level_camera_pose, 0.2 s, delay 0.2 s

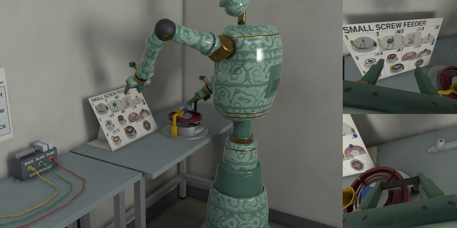R 129 617 2286, -64 65 41, 53 0 85, 80. L -202 484 1998, -38 68 63, 86 1 51, 70. Base. Camera 784, 0 29 96, 100 0 0
R532654822436565541553500585080 L449621749462568563586501551070 B500500500

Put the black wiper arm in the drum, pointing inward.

R532657821436565541554500584070
